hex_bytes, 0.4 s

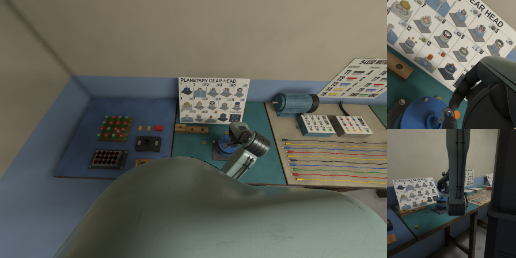R 200 674 339, 0 100 4, 3 -4 100, 7, tips 22 37 129, 25 71 132, 8 54 76, -13 51 68. Base. Camera 1712, 0 86 51, 100 0 0

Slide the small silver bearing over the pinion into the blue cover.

7F87FF84D78D7E4808FFF800800800800800800800800800800800800800800800
